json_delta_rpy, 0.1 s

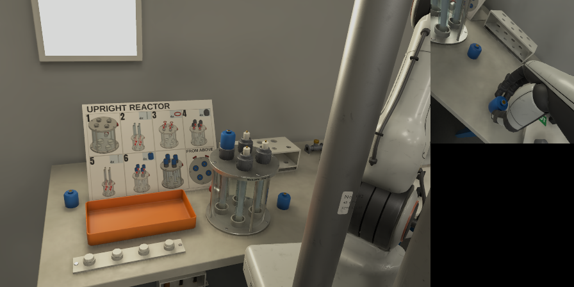R 421 -205 45, 0 0 -100, 92 38 0, 30, tips 22 39 176, 34 91 178, 8 91 178, -14 58 83, -30 58 75. Base. Camera -405 374 642, 89 -16 -42, -15 -99 7

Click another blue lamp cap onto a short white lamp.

{"arm": {"position": {"x": 0.1, "y": 0.1, "z": 19.3}, "rotation": {"roll": 0.0, "pitch": 0.0, "yaw": 1.9}, "grip": 0.11, "thumb": {"thumb_x": 1.0, "thumb_y": 1.6, "thumb_z": -1.8}, "index": {"index_x": -0.3, "index_y": -1.0, "index_z": -0.9}}}
